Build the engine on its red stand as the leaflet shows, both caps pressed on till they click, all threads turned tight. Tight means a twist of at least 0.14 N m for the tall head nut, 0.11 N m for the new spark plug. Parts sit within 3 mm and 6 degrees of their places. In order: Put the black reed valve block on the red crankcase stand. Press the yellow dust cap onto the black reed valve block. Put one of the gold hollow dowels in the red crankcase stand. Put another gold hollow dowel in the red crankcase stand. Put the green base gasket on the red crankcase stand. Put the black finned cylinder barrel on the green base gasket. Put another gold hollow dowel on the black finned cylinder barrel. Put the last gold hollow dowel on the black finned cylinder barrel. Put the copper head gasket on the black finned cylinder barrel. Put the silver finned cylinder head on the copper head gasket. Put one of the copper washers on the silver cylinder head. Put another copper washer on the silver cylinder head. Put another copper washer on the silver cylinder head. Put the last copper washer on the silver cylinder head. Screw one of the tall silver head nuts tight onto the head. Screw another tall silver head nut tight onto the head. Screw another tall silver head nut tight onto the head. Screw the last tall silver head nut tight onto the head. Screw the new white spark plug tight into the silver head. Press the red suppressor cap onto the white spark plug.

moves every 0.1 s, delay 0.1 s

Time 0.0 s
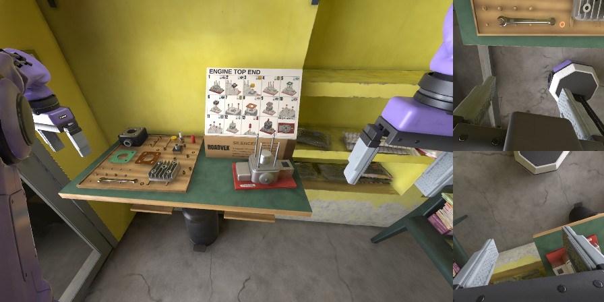C537 R569554296500600500403500525094e615532234 L389578350500600500597500476094e441520284 E514536

hold
R502505499 L500504500
R505513497499500500500 L500512500
R512531493497500501500 L500525500
R520552489494500501500e528531494 L500539500
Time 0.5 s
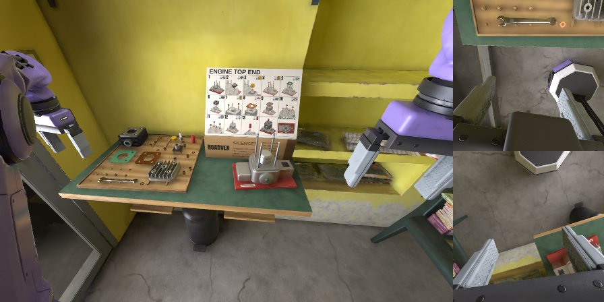C537 R570556295500600500403500524094e616533234 L389580350500600500597500475094e441520284 E514536

R528573485492500502500e536545490 L501543500
R534588481491500502500e539556486 L501538500
R537597478490500503500e537561481 L501525500
R538601476490500503500e532563477 L500513499
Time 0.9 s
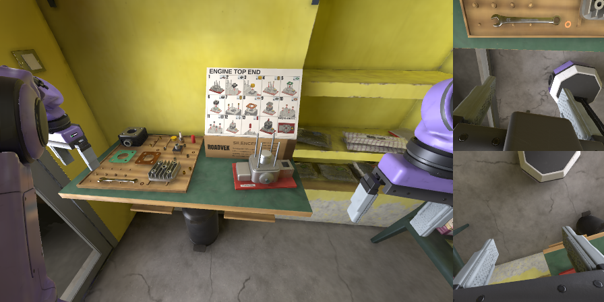C537 R578579290498600491403500525094e626545231 L389592350500600500597500475094e442521286 E514536

R537602475490500503500e525561475
R535601474489500502500e519555473
R528599468487500503500e513549474
R519596460484500503500e508541478
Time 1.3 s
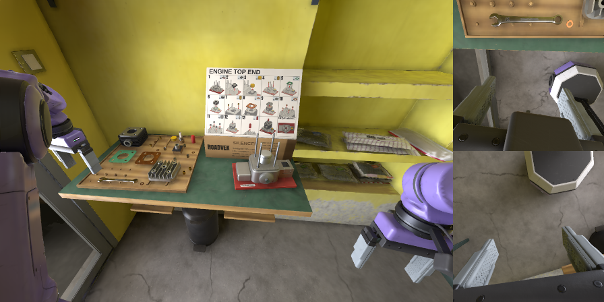C537 R590612283494598480403500525094e635565223 L389594350500600500597500475094e442522287 E514536

R507592448480500505500
R496588437477500505500
R488585430474500506500
R483583426473500507500
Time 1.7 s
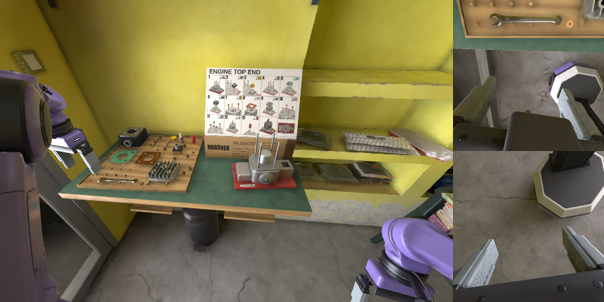C537 R593642266489590458403500525094e638577217 L389594350500600500597500475094e442522287 E514536

R481581425473500507500
R481580425475500506500e498522521
R481580425479500505500
R481581425482500505500
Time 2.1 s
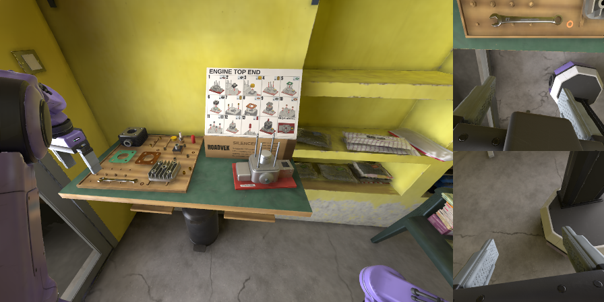C537 R587669242483573433403501525094e638583220 L389594350500600500597500476094e442522287 E514536

R480581425485500504500 L500500500
R480581426487500504500e485548534
R480581427489500503500e480557528
R480582429491500503500e474565520
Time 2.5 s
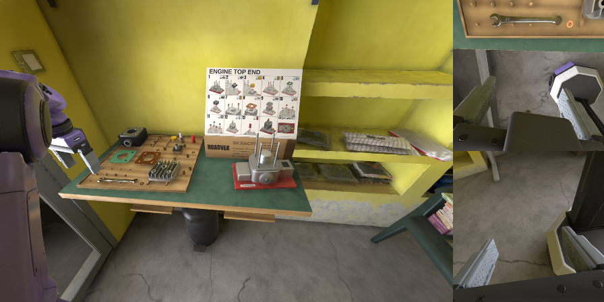C537 R580695218481558421403501524094e635595232 L389594350500600500597500476094e442522287 E514536

R479584431e468569512
R478586433e462570503
R477588434502501500500e456570493
R476589436504501499500e450569483
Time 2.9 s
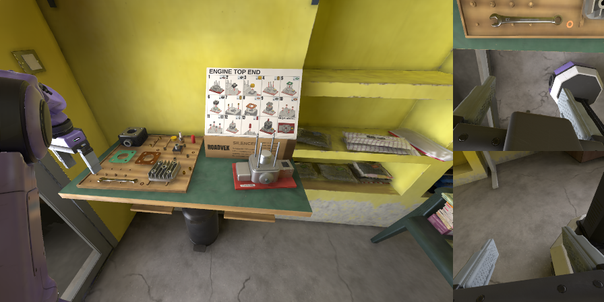C537 R574722196480551417403500524094e625617238 L389594350500600500597500476094e442522287 E514536

R477586439505501499500e446565474
R478579444506500499500e442558467
R482565454506500499500e447545467
R487547466
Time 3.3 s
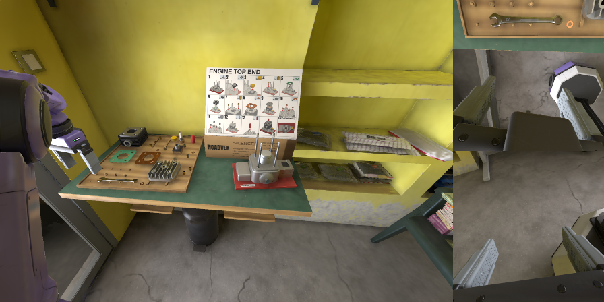C537 R566750177479554418403500524094e608639231 L389594350500600500597500476094e442522287 E514536

R493529480
R497515491
hold
hold
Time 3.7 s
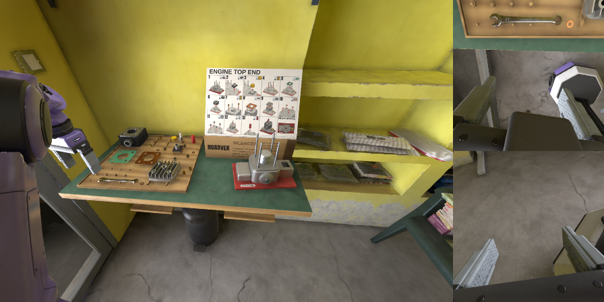C537 R564759170480557420403500524094e596647224 L389594350500600500597500476094e442522287 E514536

hold
hold
R500499500 L500499500
R500496500e502496500 L500496500e501497501
R500490500e501490500 L500490500e501491501
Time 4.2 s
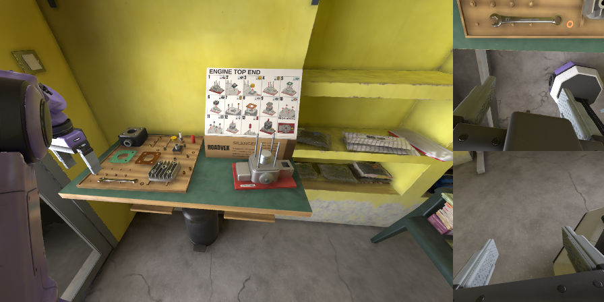C537 R564760170480557420403500524094e595647224 L389594350500600500597500476094e442522287 E514536

R500482500e501482500 L500482500e501482501
R500474500e503474501 L500474500e500476500
R500467499e507469503 L500467500e500472498
R500468500e506469503 L500467500e500471498
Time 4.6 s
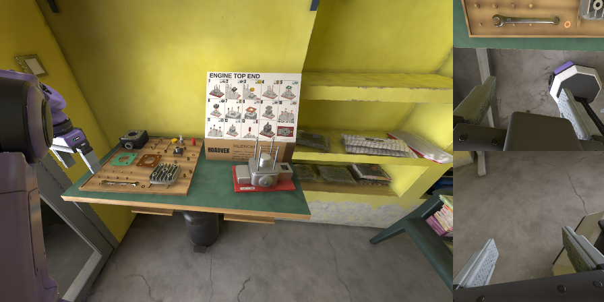C537 R564759170480557420403500524094e596648224 L389594350500600500597500476094e442523287 E514536

R501470500e504470502 L500469500e500472499
R500472500e501472501 L500472500e500473500
R500472500e501472500 L500473500e500473500
R499473500e499473500 L500474500e500473500
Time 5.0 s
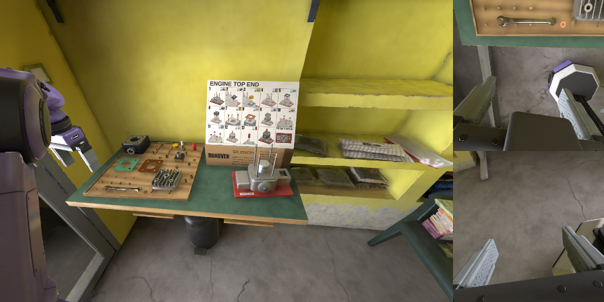C537 R564758170480557420403500524094e598647225 L389592350500600500597500476094e442523287 E514536

R500474500e499473499 L500474500e500473500
R500474499e499473499 L500474500e500473500
R500472499e500472500 L500473500e500473500
R500472500e500472500 L500472500e500472500
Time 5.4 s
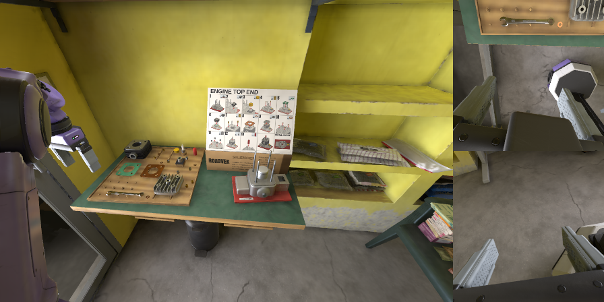C537 R564758170480557420403500524094e598647225 L389593350500600500597500476094e442523287 E514536

R500472500e500472500 L500472500e500472500
R500473500e499473500 L500473500e500472500
R500475500e497474499 L500475499e500473501
R500480500e492477496 L500480499e501474502
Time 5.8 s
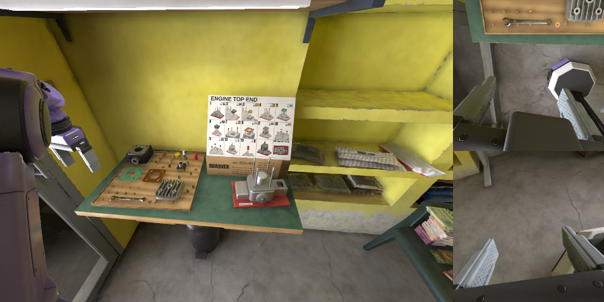C537 R564758170480557420403500524094e598647225 L389593350500600500597500476094e442523287 E514536

R500487500e493485496 L500487500e501482502
hold
R500498500 L500498500
hold
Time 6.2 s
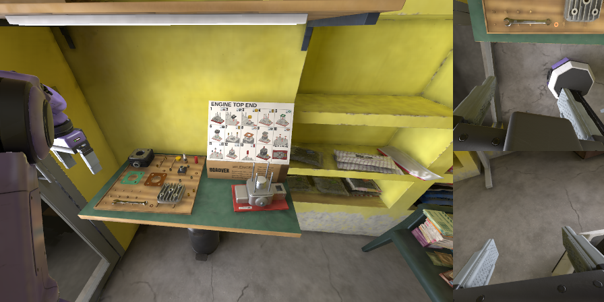C537 R564760170480557420403500524094e596647224 L389595350500600500597500475094e442522288 E514536

hold
L501505497500506500460
L503514495500514500460
L505530490500529500469
L507544485500543500500
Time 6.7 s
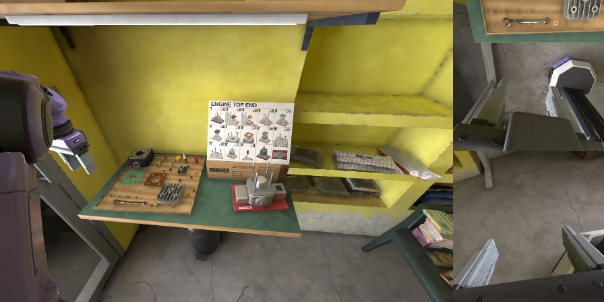C537 R564760170480557420403500524094e596647224 L389596349500600500596500470054e442522287 E514536

L510558479500556500500
L511565476500563500500e483497493
L512565476500564500500
L511561478500560500500
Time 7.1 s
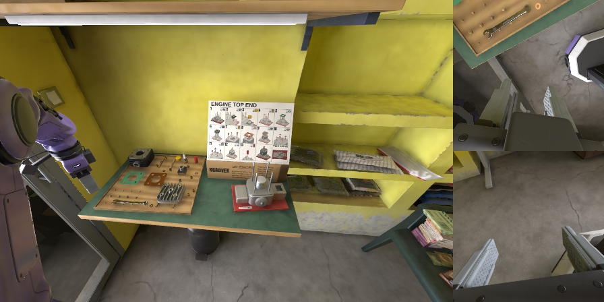C537 R564760170480557420403500524094e596647224 L391612344500600500567500426042e438520285 E514536

L509548483500548500500
L507534488501535500500
L504518493501520500500
hold
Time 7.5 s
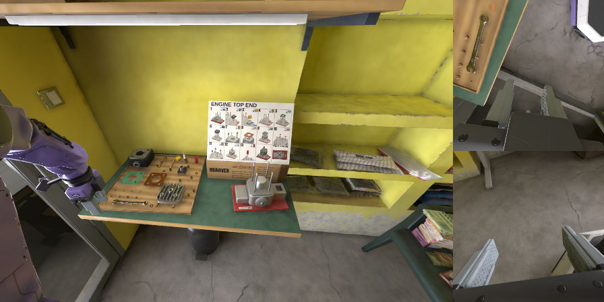C537 R564760170480557420403500524094e596647224 L394630337500600499515499401042e431521284 E514536

L501502499
hold
hold
hold
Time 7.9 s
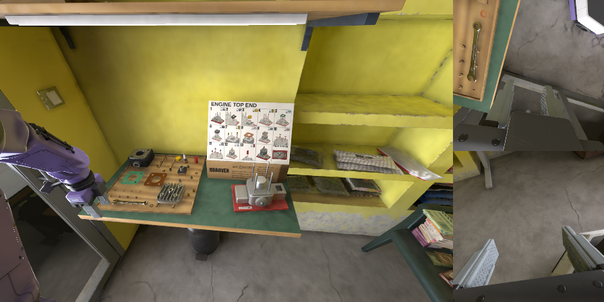C537 R564760170480557420403500524094e595647224 L395632337500600500507500400042e429522284 E514536

B503500502
B512500508
B524500517
B537501526
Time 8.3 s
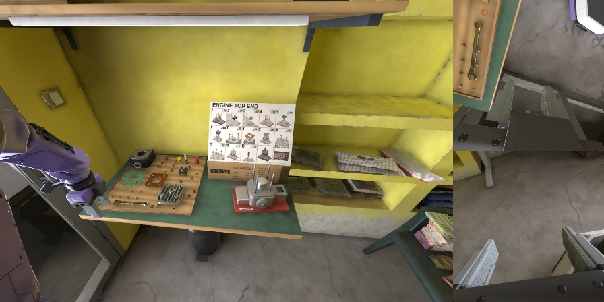C536 R564760171480558421403500524094e595648223 L395631337500600501507501400042e430522284 E514536

L500502504 B548501534
B557502539
R500499501 L499501501 B563502543
B567503546
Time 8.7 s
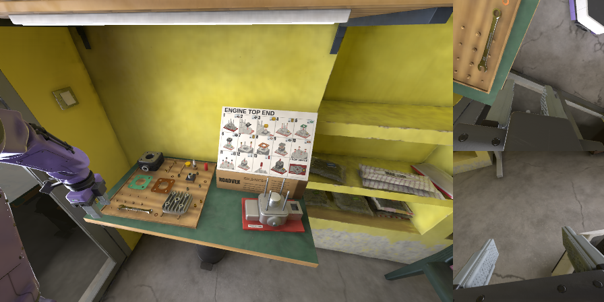C537 R564760170480557421403500524094e595647219 L395632337500600500507500400042e429522282 E514536

L499500500 B567503546
R500500501 B565503545
B560502540
B552502535
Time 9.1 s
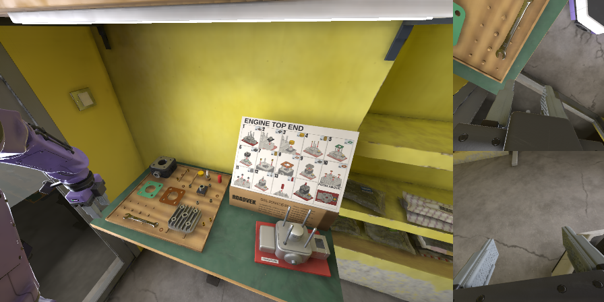C537 R564760170480557420403500524094e595647219 L395632336500600500507500400042e429521281 E514536

B542501528
L500499498 B530501521
B518501511
L501499498
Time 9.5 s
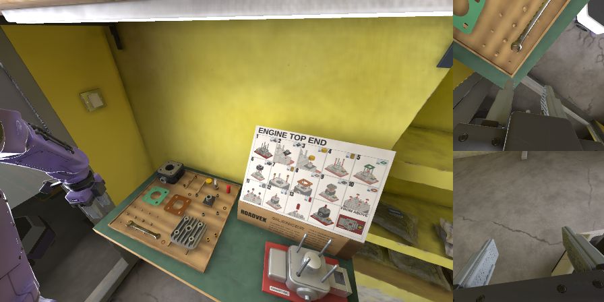C537 R564759169480557420403500524094e595647221 L395632336500600500507500400042e429521282 E514536

hold
hold
R500500499
hold
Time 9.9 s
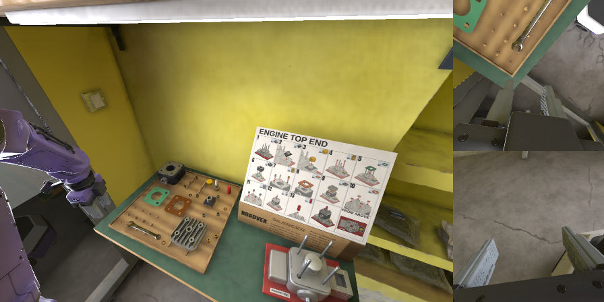C536 R564760170480557421403500524094e596647224 L395632337500600500507500400042e429522284 E514536

hold
hold
hold
B500500500 E507503
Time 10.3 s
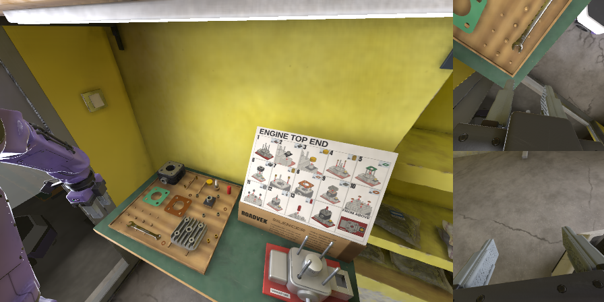C537 R564760170480557420403500524094e596647224 L395632337500600500507500400042e429522284 E514536

E529512
E562526
E592538
E608545
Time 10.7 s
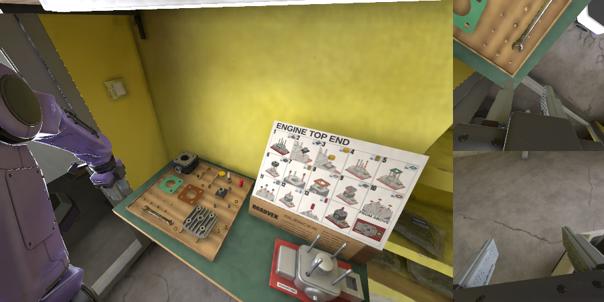C540 R555758162469557424407500538094e594646211 L412630351500600500493500400042e438520294 E522539

E603543
E577532
hold
hold
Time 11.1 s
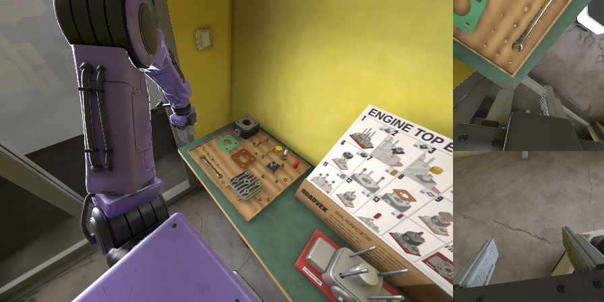C550 R526754149442557442430500571094e581642179 L468627379500600500455500411042e470516316 E545549

hold
hold
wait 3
L506501499500501500500
L514503497500503500500
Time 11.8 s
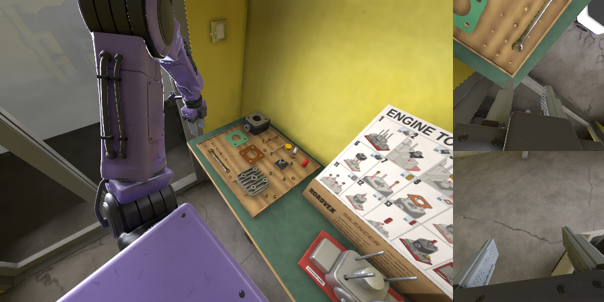C550 R523754148439557445432500574094e579642176 L474626381500600500451500413042e473516317 E548550

L530506494500506500500
L545509491500508500500
L561512489500511500500
L572514486500513500500
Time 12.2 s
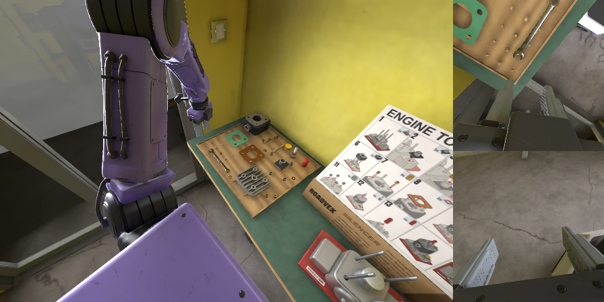C550 R523754148439557445432500574094e579642176 L481628379500600500447500415042e476516317 E548550

L579515485500514500500e538510499
L581516484500515500500e540513498
L581517484500515500500e541516499
L582517484500515499500e540519499
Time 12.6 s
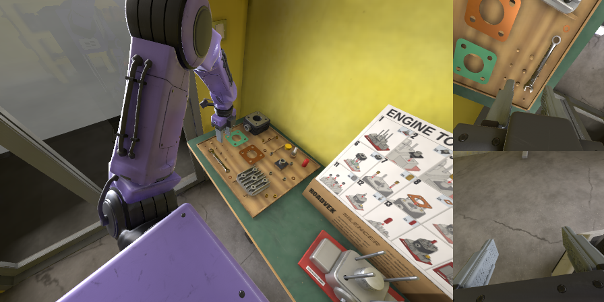C550 R523754148439557445432500574094e579642176 L505633375499600500435500424042e488519317 E548550

L582516484500515499500e540521499
L582516484500515499500e539524498
L582516484500515499500e539527498
L582517484500515499500e538531498
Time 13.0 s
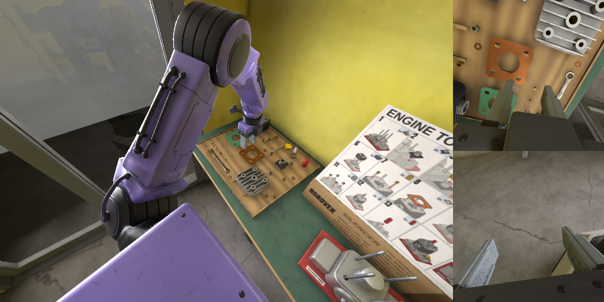C550 R523754148439557445432500574094e579642176 L531638370499600500423499436042e501526316 E548550

L581516485500515499500e537534498
L577515485500515499500e535536498
L565513488500512499500
L552512490500510499500
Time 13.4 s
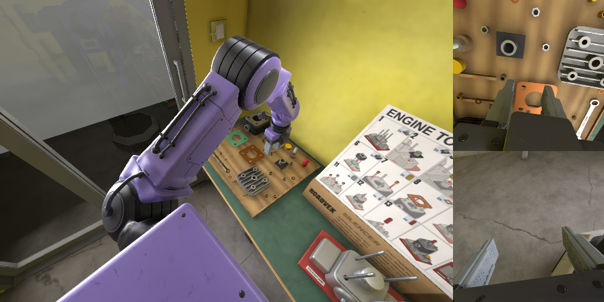C550 R523754148439557445432500574094e579642176 L556643365499600500414499450042e513536316 E548550

L534516494
L519521497
L508518499
L503511500500501499500
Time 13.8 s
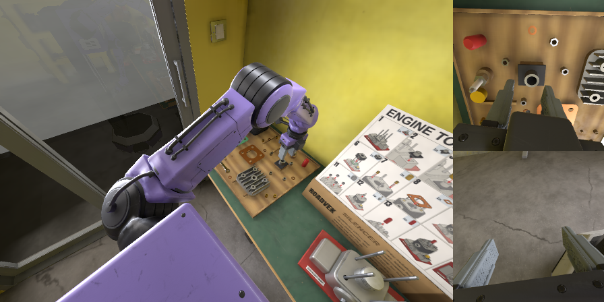C550 R523754148439557445432500574094e579642176 L570648362499600500410499457042e519545316 E548550

hold
hold
hold
hold
Le493499508
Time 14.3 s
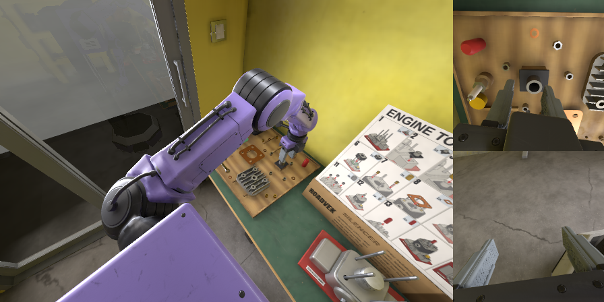C550 R523754148439557445432500574094e579642176 L571651362500600500409500458042e520547317 E548550

Le485500518
Le478501526
Le475504530
Le474507531
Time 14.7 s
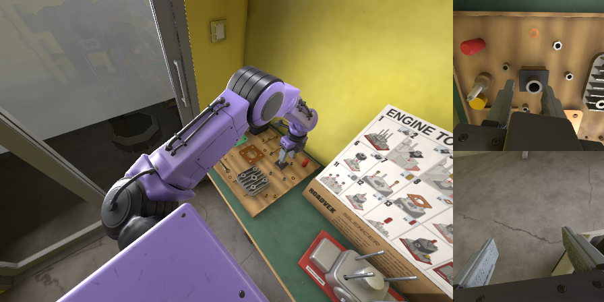C550 R523754148439557445432500574094e579642176 L571651362500600500409500458042e517547321 E548550

Le473511531
Le473515530
Le474519529
Le473522527
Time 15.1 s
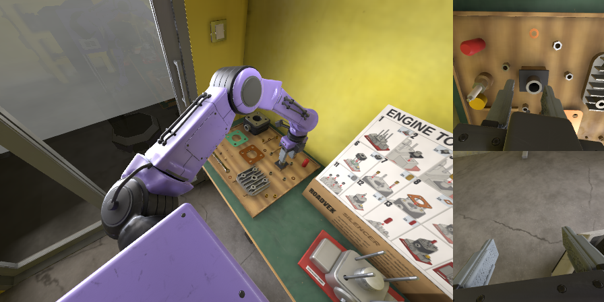C550 R523754148439557445432500574094e579642176 L571651362500600499409500458042e508550330 E548550

Le474526526
Le476530524
Le477532521
Le478534518
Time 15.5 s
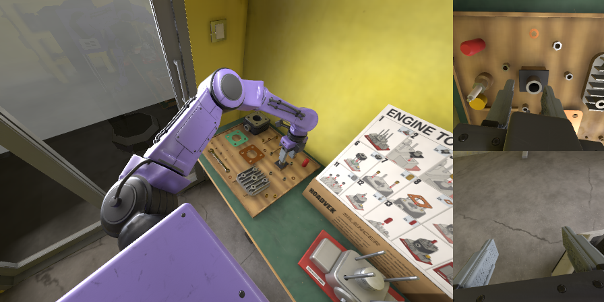C550 R523754148439557445432500574094e579642176 L571651362500600499409500458042e500558339 E548550

Le480536515
Le482540513
Le488534509
hold
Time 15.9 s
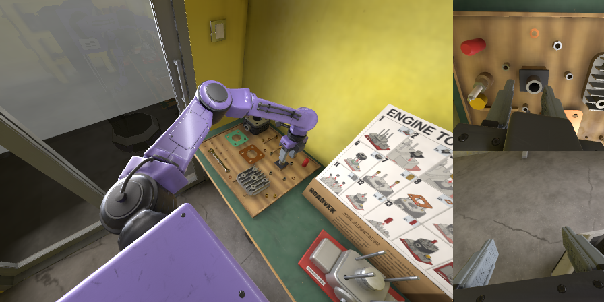C550 R523754148439557445432500574094e580642176 L571651362500600500409500458042e493569344 E548550

hold
hold
hold
hold
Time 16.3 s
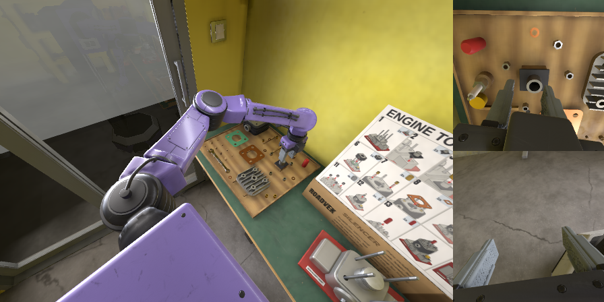C550 R523754148439557445432500574094e579642176 L571651362500600500409500458042e492575345 E548550

hold
L495504499
L491508497
L490514497
L493517498
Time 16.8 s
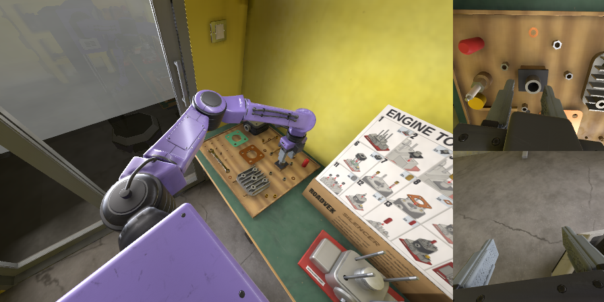C550 R523754148439557445432500574094e579642176 L570652362500600500409500458042e490575346 E548550

L497518499
L500516500
L501511500
hold
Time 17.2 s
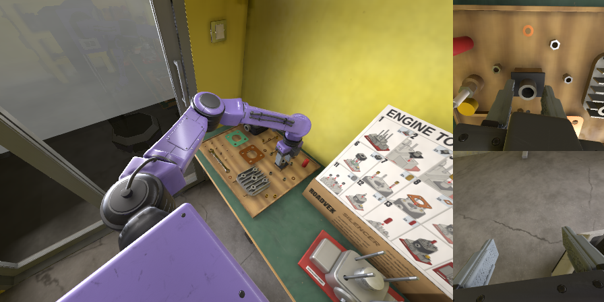C550 R523754148439557445432500574094e579642176 L568658362500600500409500458042e490577346 E548550

hold
hold
hold
L500500500501500500460
L500500500501500500460
